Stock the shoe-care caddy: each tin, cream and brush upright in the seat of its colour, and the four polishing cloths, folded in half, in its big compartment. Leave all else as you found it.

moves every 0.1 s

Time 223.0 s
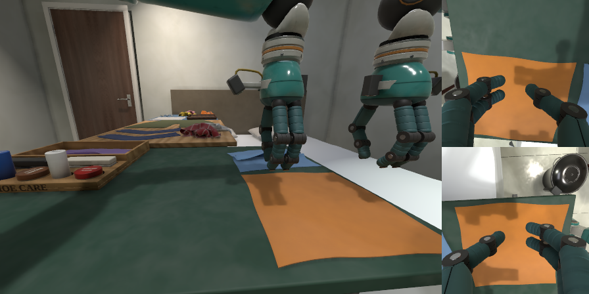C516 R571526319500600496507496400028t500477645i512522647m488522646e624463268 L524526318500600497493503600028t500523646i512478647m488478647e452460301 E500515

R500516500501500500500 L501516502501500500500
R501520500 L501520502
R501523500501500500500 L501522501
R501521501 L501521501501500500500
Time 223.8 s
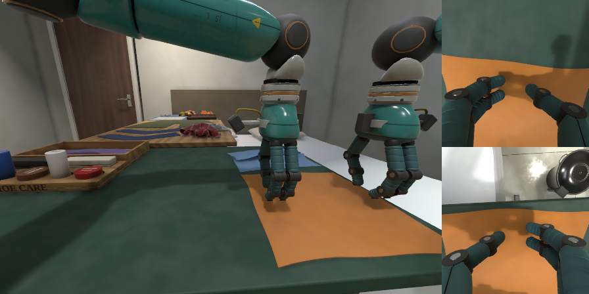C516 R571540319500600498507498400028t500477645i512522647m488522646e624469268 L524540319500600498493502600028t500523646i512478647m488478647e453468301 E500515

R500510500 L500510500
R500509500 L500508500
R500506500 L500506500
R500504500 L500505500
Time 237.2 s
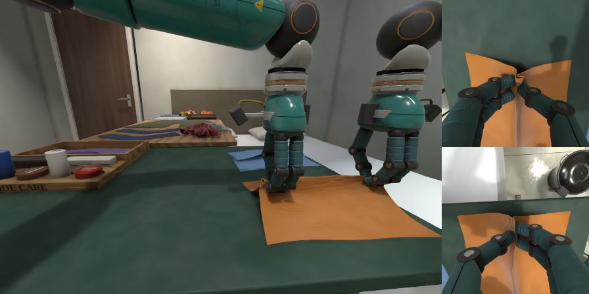C516 R571535319500600500507500400000t500492645i512507646m488507646e624467267 L525536316500600500493500600002t500511646i512492646m488492646e453465301 E500515

R500480500 L499481501
R500479500 L500480501
R501479500 L500479501
R500478499 L500479501
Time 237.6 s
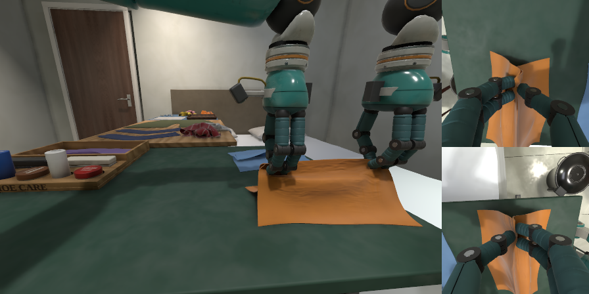C516 R571527319500600500507500400000t500492645i512507646m488507646e625464266 L525528316500600500493500600001t500511646i512493646m488492646e452461301 E500515

R500478500 L500479500
R500479500 L500480501
R500480502501500500500 L500480503501500500500
R500480504502500500500 L499480506502500500500
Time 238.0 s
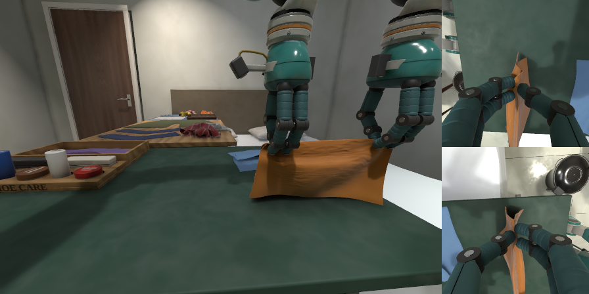C516 R571517320500600501507501400000t500492645i512507646m488507646e624461266 L525518317500600501493499600001t500511646i512493646m488493646e452456300 E500515

R500480506502500500500 L499481508503500501500
R499481507503500500500e498492501 L499482508503500501500
R499484507503500500500e498492501 L500483507503500500500
R500486506503500500500e499494500 L500486507502500500500
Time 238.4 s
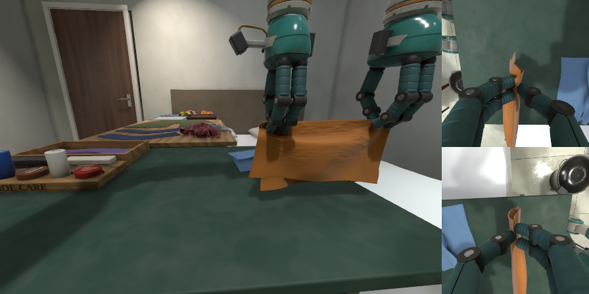C516 R571509322500600505507505400000t500492645i512507646m488507646e624457266 L525510320500600505493495600001t500511646i512493646m488493646e452451299 E500515

R500490504e499496500 L500490505502500500500
R500492503501500500500 L500492503
R500496502501500500500 L499496502501500500500
hold
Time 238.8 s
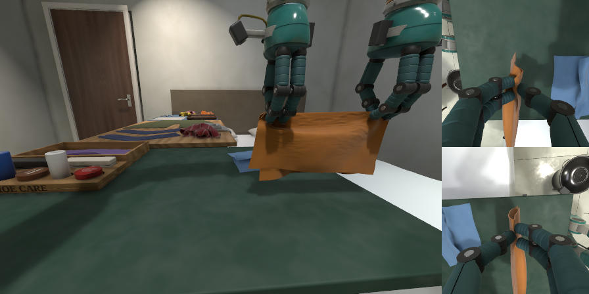C516 R570506327500600507508507401000t500492645i512507646m488507646e623456270 L524507324500600507492493599001t500511646i512493646m488493646e452449300 E500515

R500500500 L500500500
hold
hold
hold
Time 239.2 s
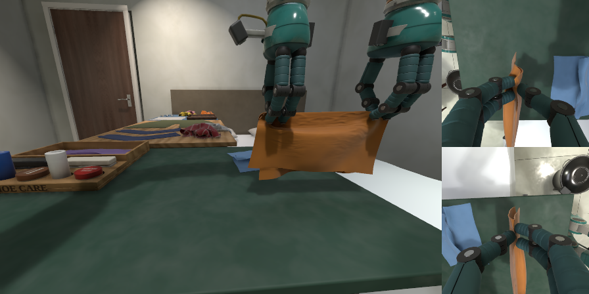C516 R571506324500600507507507401000t500492645i512507646m488507646e623456266 L524507322500600507493493600001t500511646i512493646m488493646e453450299 E500515

hold
hold
hold
hold
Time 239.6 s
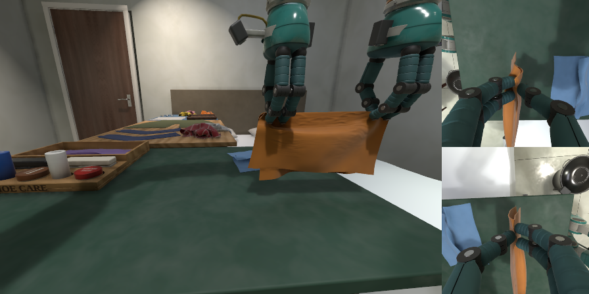C516 R571506324500600507507507401000t500492645i512507646m488507646e623456266 L524507322500600507493493600001t500511646i512493646m488493646e453450299 E500515

hold
hold
hold
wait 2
B501502500
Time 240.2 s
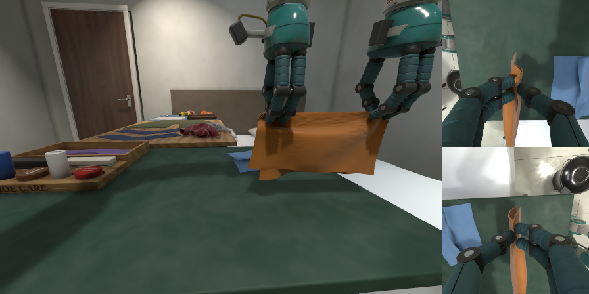C516 R571506324500600507507507401000t500492645i512507646m488507646e623456266 L524507322500600507493493600001t500511646i512493646m488493646e453450299 E500515

B503506501
B505511502
B507516503
B509520504
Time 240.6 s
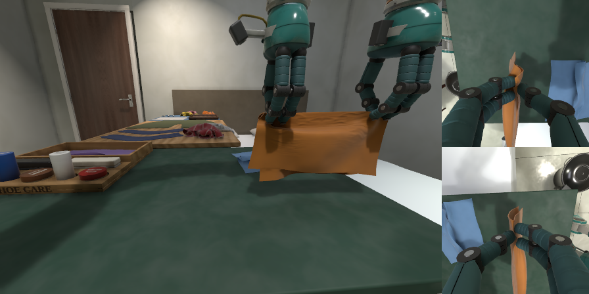C514 R571503330500600507508507401000t500492645i512507646m488507646e623454273 L524505328499600507491493599001t500511646i512493646m488493646e452447303 E500515

B511524505
B513528505
B514531505
B515533506
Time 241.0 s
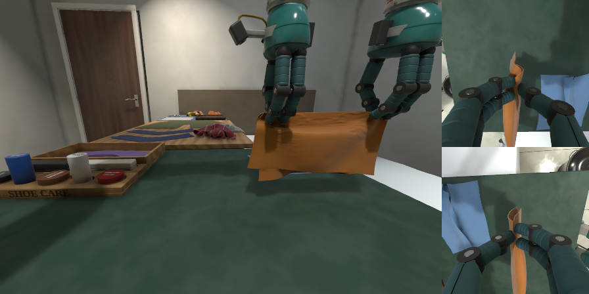C515 R567505327500600507509507401000t500492645i512507646m488507646e620455270 L520506325499600507491493599001t500511646i512493646m488493646e449448300 E500515

B516535507
B517537507
L500500500 B517538507
B517538507
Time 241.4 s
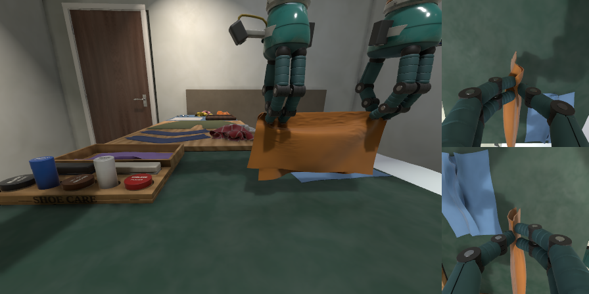C515 R566502326500600507508507401000t500492645i512507646m488507646e619452268 L519503324500600507492493599001t500511646i512493646m488493646e448445300 E500515

B517538507
B517537506
B516535506
B515533506
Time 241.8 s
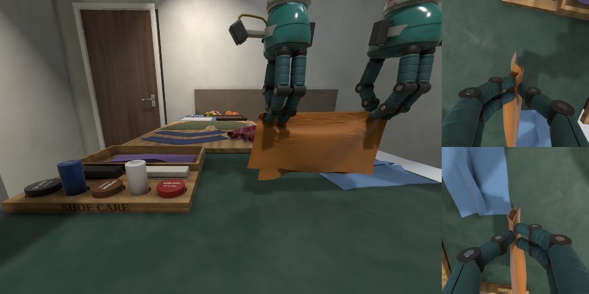C515 R566507325500600507508507401000t500492645i512507646m488507646e619457268 L520508323500600507492493599001t500511646i512493646m488493646e448450299 E500515

B514530506
B512527505
B510524504
B509520504
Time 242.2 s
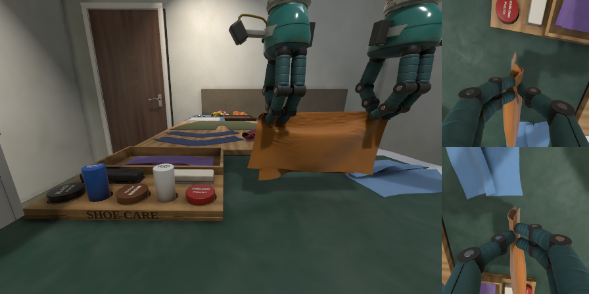C515 R569503326500600507508507401000t500492645i512507646m488507646e622453270 L523504324500600507492493599001t500511646i512493646m488493646e451446300 E500515

B507515503
B505510502
B503506501
hold
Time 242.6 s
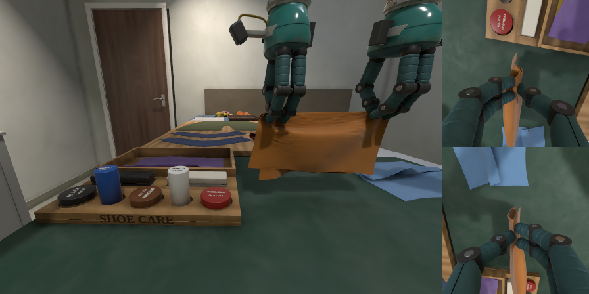C515 R569505325500600507508507401000t500492645i512507646m488507646e622455269 L523506323500600507492493599001t500511646i512493646m488493646e451448299 E500515

hold
hold
hold
hold
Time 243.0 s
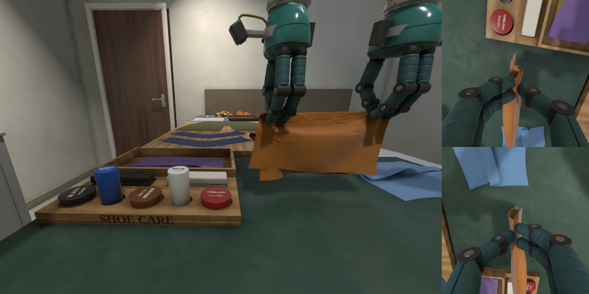C515 R569505325500600507508507401000t500492645i512507646m488507646e622455269 L523506323499600507492493599001t500511646i512493646m488493646e451448299 E500515

hold
hold
hold
hold
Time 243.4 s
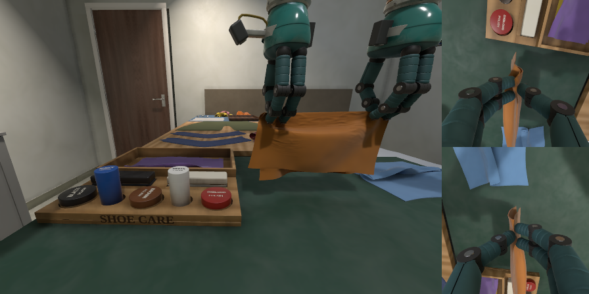C515 R569505325500600507508507401000t500492645i512507646m488507646e622455268 L523506323499600507492493599001t500511646i512493646m488493646e451448299 E500515

hold
hold
hold
hold
R497499502 L497499503
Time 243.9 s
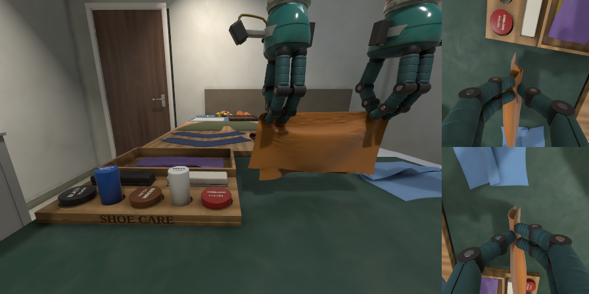C515 R569505325500600507508507401000t500492645i512507646m488507646e622455268 L523506323500600507492493599001t500511646i512493646m488493646e451448299 E500515

R494499505501501500500 L494499506501501500500
R490498508 L490498509
R487497509501501500500 L487497511501501500500
R484497511502501500500 L484496514502501500500
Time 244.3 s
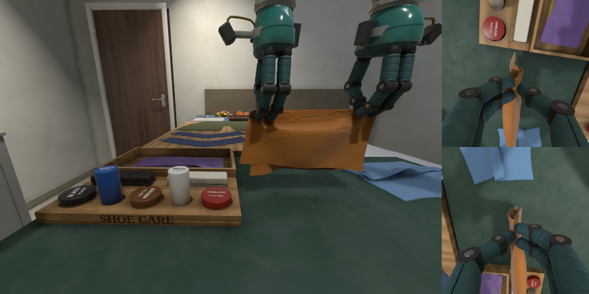C515 R565504328500600508507508401000t500492645i512507646m488507646e619456272 L519505327500600508493492599001t500511646i512493646m488493646e448448300 E500515

R482497513502502500500 L482496516502502500500
R479496516503502500500 L479496519502502500500
R477496517503502501500 L477496521503502500500
R477496518503502501500 L477495522503502500500
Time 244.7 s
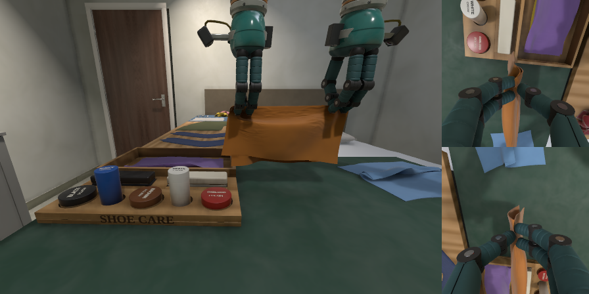C515 R557502335500599512504512401000t500492645i512507646m488507646e613456279 L510503335500599512496488599001t500511646i512493646m488493646e441447300 E500515

R476495518503502500500 L477494522503502500500
R476495517503502500500 L476494522503502500500
R476496517503502500500 L476495521503502501500
R475496517503502500500 L475497520503502501500
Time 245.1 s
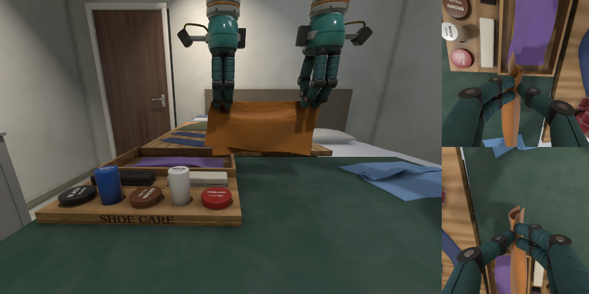C515 R545500344500599517501516401000t500492645i512507646m488507646e604457287 L499501345500599517500483599001t500511646i512493646m488493646e435447299 E500515

R473497517503501500500e478496513 L473498519503501500500
R470499516504501501500 L471499517504500500500
R469499515505500500500 L470499516504500500500
R469500515504500500500 L469499515504500500500
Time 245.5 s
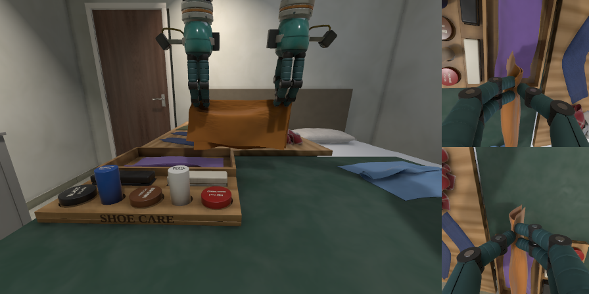C515 R533499351500598522500522402000t500492645i512507646m488507646e593456293 L486500353500598522500478598001t500511646i512493646m488493646e426447298 E500515

R469500515504500500500 L469500515504500500500
R468500515504500500500 L468501516504500500500
R468500515505500500500 L468500515504500500500
R469500516505500501500 L469500515504500500500
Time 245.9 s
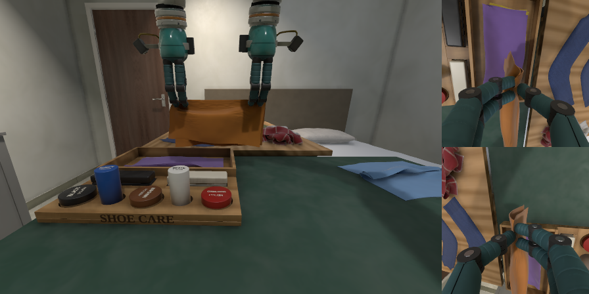C515 R521499356501596527500527404000t500492645i512507646m488507646e580456298 L474500359500596527500473596001t500511646i512493646m488493646e416448296 E500515

R469500515504500501500 L470500515504500500500
R469500515504500500500 L470500516504500500500
R469501515504500500500 L470500516505500500500
R472502514505500500500 L472503514505500500500e484501493
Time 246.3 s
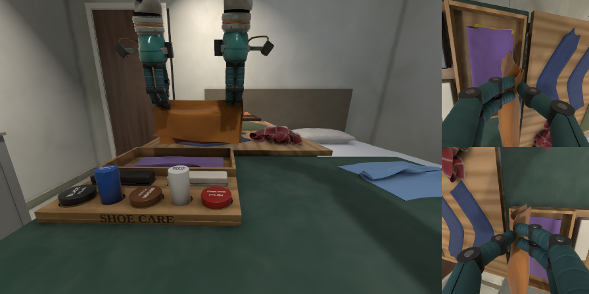C515 R507499363500595532500532405000t500492645i512507646m488507646e567456301 L461500366500595533500467595001t500511646i512493646m488493646e409450294 E500515

R476505514505500500500 L475505513504500500500e487501494
R479507513505500500500 L479506513504500500500
R482509512504500500500 L482509512504500500500
R484507510504500500500 L485508511504500500500
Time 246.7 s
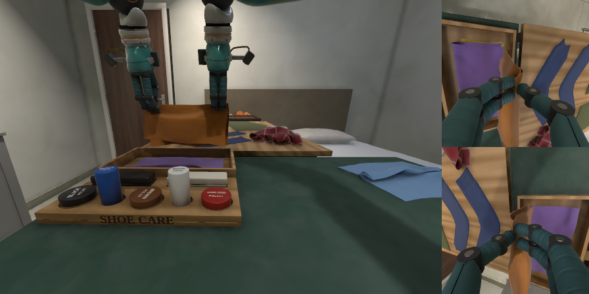C515 R497500370500592538500538408000t500492645i512507646m488507646e556455302 L450501372500592538500462592001t500511646i512493646m488493646e403449292 E500515

R487506508504500500500 L487506509504500500500
R490505506 L491504506503500500500
R494503505502500500500 L494503504502500500500
L497502503
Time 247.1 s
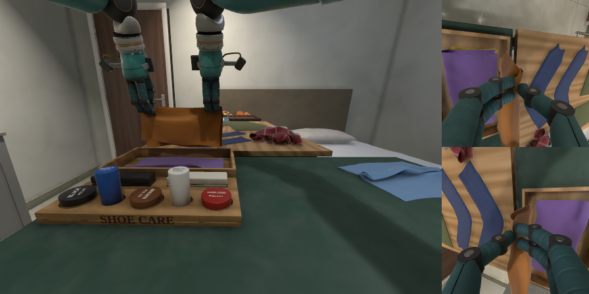C515 R492502373501591542500542409000t500492645i512507646m488507646e551456302 L446503375500591542500458591001t500511646i512493646m488493646e400450291 E500515

R499500501
R500500500
hold
hold
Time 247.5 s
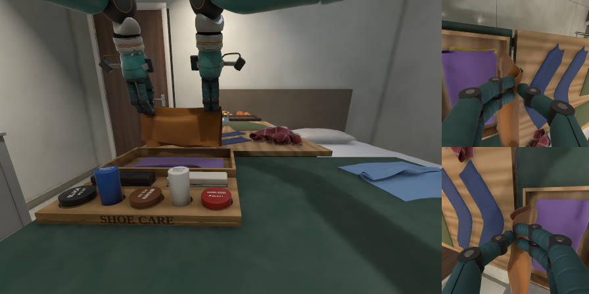C515 R492502373500590543500543410000t500492645i512507646m488507646e550457302 L445503375500591542500458591001t500511646i512493646m488493646e400450291 E500515

hold
hold
hold
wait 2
R500504500 L500503500
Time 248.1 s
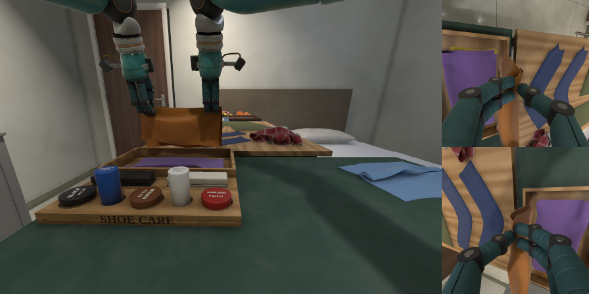C515 R492502373500590543500543410000t500492645i512507646m488507646e551457302 L446503375500591542500458591001t500511646i512493646m488493646e400450291 E500515

R500508500 L500508500
R500513500 L500513500
R500515500 L499515500
R500516499499500501500 L500515499
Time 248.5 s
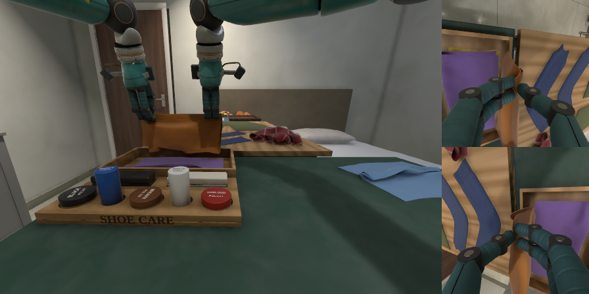C515 R492508373500591542500542409000t500492645i512507646m488507646e551459302 L445508375500591542500458591000t500511646i512493646m488493646e400452291 E500515

R500514497e503504501 L500514497499500500500
R500514493498500500500 L500514493497500500500
R500513489497500500500 L500513489496500500500
R500513488496500500500 L500512487496500500500
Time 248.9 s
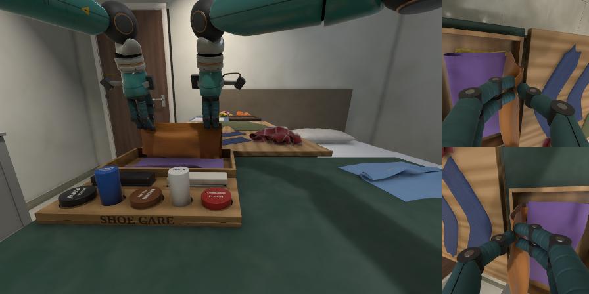C515 R492513370500592540500540408000t500492645i512507646m488507646e553462303 L446514372500592539500461592000t500511646i512493646m488493646e399455291 E500515

R500511488495500500500 L499511488496500500500
R500511487494500500500 L500512488495500500500
R500511488494500500500 L500511488494500500500
R500510489494500500500 L500510488494500500500
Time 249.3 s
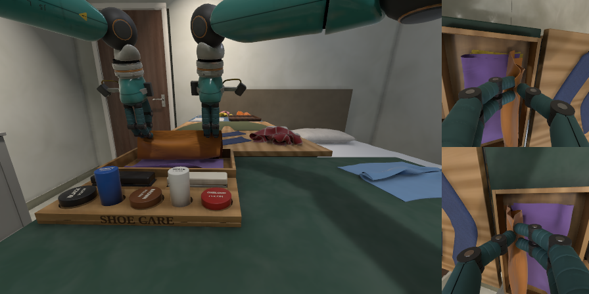C515 R492518364500595532500532405000t500492645i512507646m488507646e554464303 L445519366500595532500468595000t500511646i512493646m488493646e398456291 E500515

R500510489493500500500 L500510489494500500500
R500511488493500500500 L500510489493500500500
R500511489494500500500 L500510489493500500500
R500510489494499500500 L500510489493500500500
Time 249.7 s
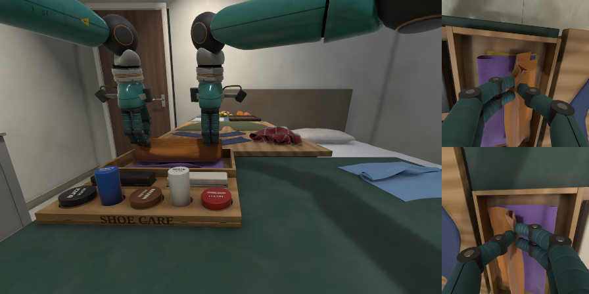C515 R492523359500597523499523403000t500492645i512507646m488507646e554466303 L445523361500597523500477597000t500510646i512493646m488493646e398458291 E500515

R500510489494499500500 L500510489494500500500
R500510489493500500500 L500510489494500500500
R500510489493500500500 L500511489493500500500
R500510489494500500500 L500510489494500500500
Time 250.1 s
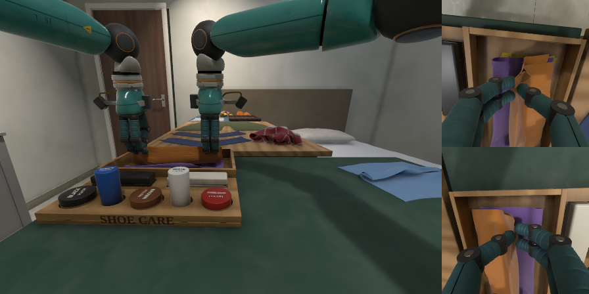C515 R492527354500599513500513401000t500492645i512507646m488507646e553469303 L445528356500599513500487599000t500510646i512493646m488493646e398459291 E500515

R500509490495500500500 L500509490495500500500
R500507492496500500500 L500507492495500500500
R500505494496500500500 L500505494496500500500
R500503497 L501503497
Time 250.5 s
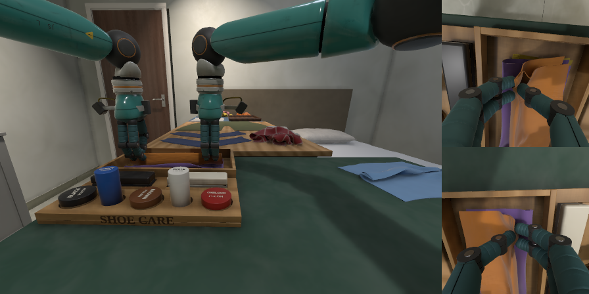C515 R492530351500600507500507400000t500492645i512507646m488507646e553471303 L445531353500600507500493600000t500510646i512493646m488493646e399461292 E500515

hold
L500500500
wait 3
Rt500489500i500511501m500510501 Lt500508499i500490501m500490500
Rt500484500i500516500m500512501 Lt500512499i500488501m500488501
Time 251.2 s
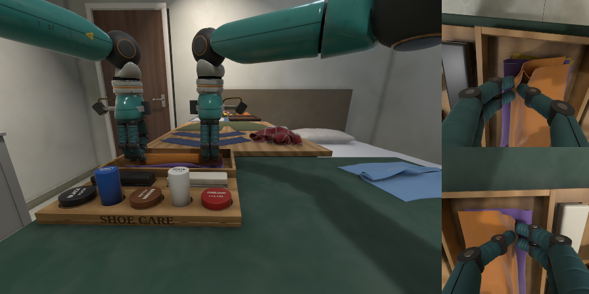C515 R492530351500600507500507400001t500490645i512508646m488508646e553471302 L445531352500600507500493600003t500511646i512492646m488492646e399461292 E500515

Rt500487500i500513500
Rt500495500i500506500 Lt500505500
Rt500501500i500500501 Lt500501500m500498500
Lt500499500
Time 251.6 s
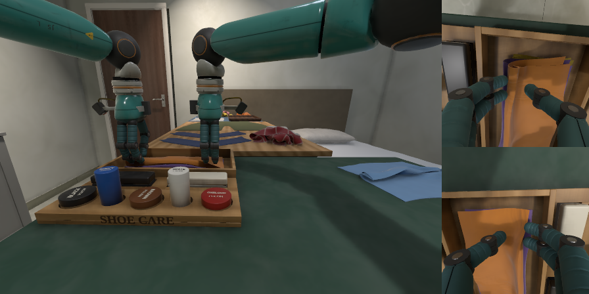C515 R492530351500600507500507400023t500479645i512520646m488519647e553471302 L445531352500600507500493600023t500521645i512481647m488481647e399461292 E500515

Ri500499500
hold
L500500500499500500500
R500500500499500500500
L500499500499500500500
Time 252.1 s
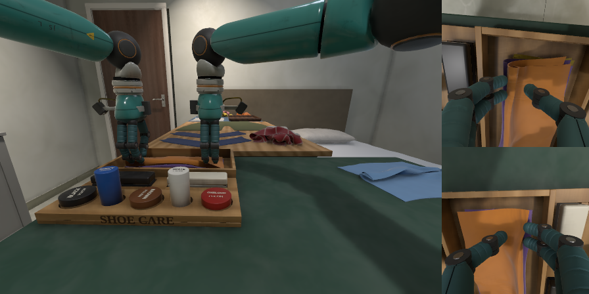C515 R492530351500600506500506400022t500480645i512519646m488519647e553471302 L445531352500600506500494600022t500521645i512481647m488481647e399461292 E500515

R500500500499500500500
L500499500499500500500
R500500499499500500500
L501500500499500500500
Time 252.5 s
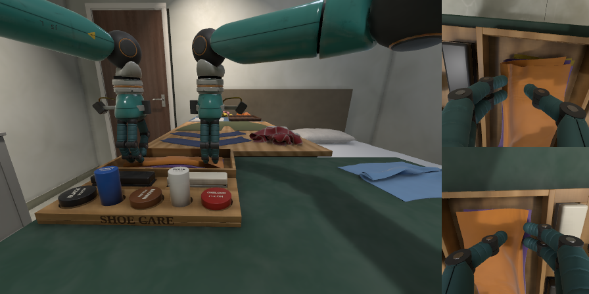C515 R492530350500600505500505400022t500480645i512519646m488519647e552471302 L445530352500600505500495600022t500521645i512481647m488481647e399461292 E500515

R500500500499500500500
L500500499
R500500500499500500500 L500500499499500500500
hold
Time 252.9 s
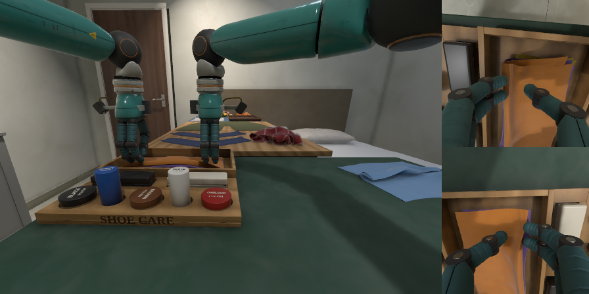C515 R492530350500600504500504400022t500480645i512519646m488519647e552471302 L446531352500600503500497600022t500521645i512481647m488481647e400461292 E500515

R500500500499500500500 L500499500499500500500
hold
R500500499499500500500 L500500500499500500500
L500500500
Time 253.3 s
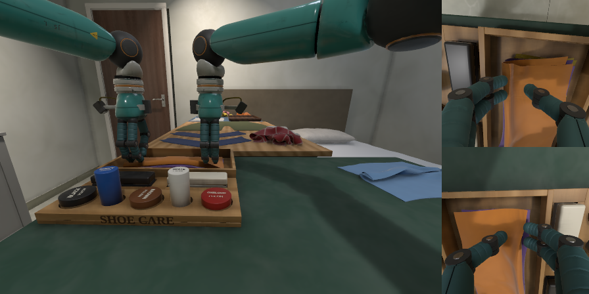C515 R492530350500600502500502400022t500480645i512519646m488519647e551471302 L445530352500600503500497600022t500521645i512481647m488481647e400461292 E500515

R500500500 L500500500499500500500
R500500500499500499500
L500500500499500500500
R500500500499500500500
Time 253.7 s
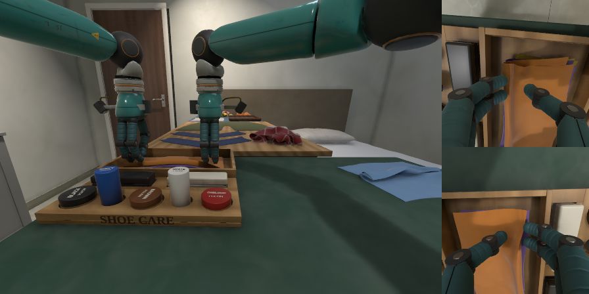C515 R492530350500600501500501400022t500480645i512519646m488519647e550471302 L445530352500600501500499600022t500521645i512481647m488481647e401461293 E500515

R500500500
R500500499499500500500 L500499499499500500500
R500500499499500500500
R500500499498500500500 L500500499498500500500
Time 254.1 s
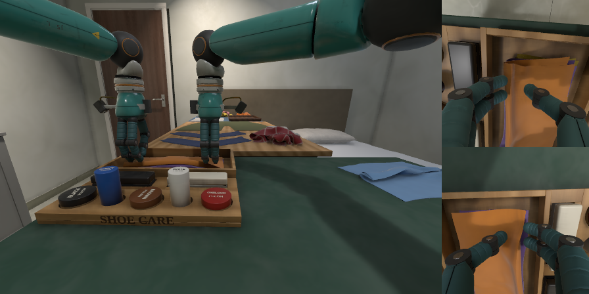C515 R492530350500600500500500400022t500480645i512519646m488519647e550471302 L445530352500600500500500600022t500521645i512481647m488481647e401461293 E500515

R500500499498500500500 L500501499498500500500
R500500499498500500500 L500501499498500500500
R500500499498500500500 L500501498498500500500
R500501498497500500500 L500501498497500500500
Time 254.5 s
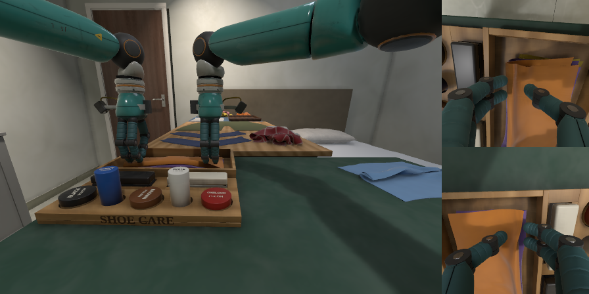C515 R492530349500600497500497400022t500480645i512519646m488519647e549471302 L445530351500600497500503600022t500521645i512481647m488481647e402462293 E500515

R500501498497500500500 L500500498497500500500
R500501499498500500500 L500500499497500500500
R500501499498500500500 L500500499
R500501498497500500500 L501501499498500500500
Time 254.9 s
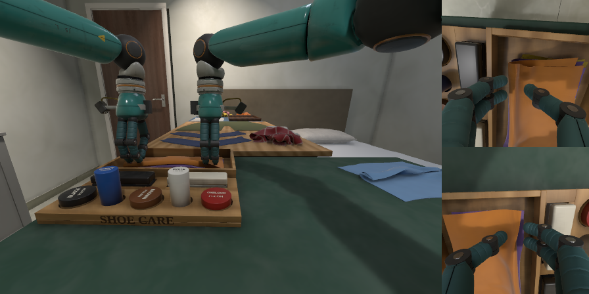C515 R492531348500600493500493400022t500480645i512519646m488519647e547472302 L445530350500600493500507600022t500521645i512481647m488481647e403462294 E500515

L500501498497500500500
R500500499498500500500 L500501498497500500500
R500500498498500500500 L500501498498500500500
R500501498497500500500 L500501499498500500500
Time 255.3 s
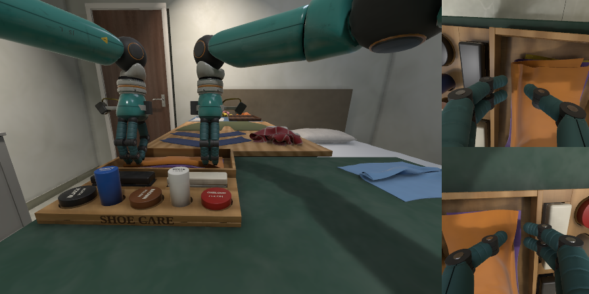C515 R492531348500599490500490401022t500480645i512519646m488519647e546472302 L446531350500599489500511599022t500521645i512481647m488481647e404462295 E500515

R500501499497500500500 L500500499498500500500
R500501498498500500500 L500500498498500500500
R500500495499500500500 L500500495
R500500493 L500501493499500500500
